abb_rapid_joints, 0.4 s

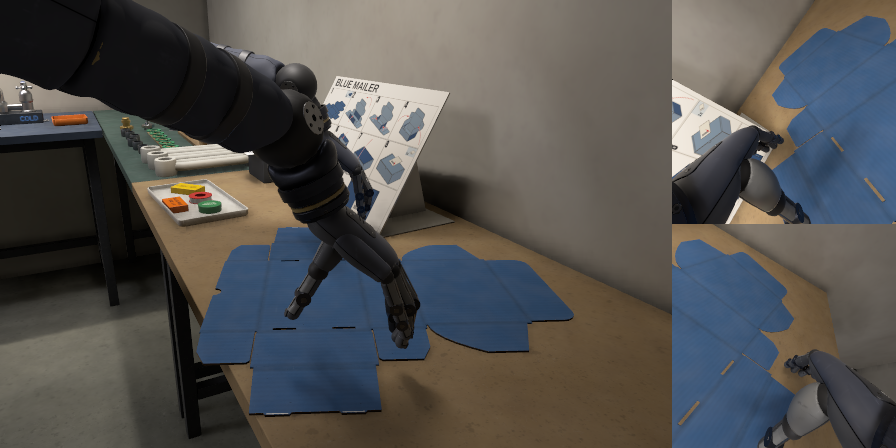R joints 56 73 -83 96 -128 52 -117, 492 -442 871, -19 8 -98, 89 -40 -21, 96, tips 15 -12 123, 21 106 124, 4 106 125, -13 107 122, -28 104 102. L joints 67 -10 -78 31 56 -55 21, 654 -78 871, -20 9 -98, -89 40 22, 96, tips 15 12 123, 21 -106 124, 4 -106 125, -13 -107 122, -28 -104 102. Torso joints 779. Base. Camera 249 -892 1170, 43 84 -34, 89 -45 1
T_ROB_R: MoveAbsJ [55.7,72.8,-82.8,96.3,-127.9,51.7,-117.5], vmax, fine, tool0;
T_ROB_R: g_MoveTo 96.0;
T_ROB_R: Set_thumb [15.0,-12.1,123.1];
T_ROB_R: Set_index [21.1,105.7,124.2];
T_ROB_R: Set_middle [4.0,106.4,125.3];
T_ROB_R: Set_ring [-12.5,106.7,121.6];
T_ROB_R: Set_little [-28.1,104.4,102.2];
T_ROB_L: MoveAbsJ [66.6,-10.4,-78.3,30.8,55.9,-54.9,20.7], vmax, fine, tool0;
T_ROB_L: g_MoveTo 96.0;
T_ROB_L: Set_thumb [15.0,12.0,123.1];
T_ROB_L: Set_index [21.1,-105.7,124.2];
T_ROB_L: Set_middle [4.0,-106.2,125.3];
T_ROB_L: Set_ring [-12.5,-106.9,121.5];
T_ROB_L: Set_little [-28.1,-104.4,102.2];
Set_torso [778.6];
Set_base [0.0,0.0,0.0];

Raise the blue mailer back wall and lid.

T_ROB_R: MoveAbsJ [52.1,69.3,-84.2,91.4,-131.5,47.0,-114.9], vmax, fine, tool0;
T_ROB_R: Set_index [21.1,105.6,124.3];
T_ROB_R: Set_ring [-12.6,106.7,121.6];
T_ROB_L: MoveAbsJ [65.3,-19.9,-77.9,9.3,61.6,-45.9,9.0], vmax, fine, tool0;
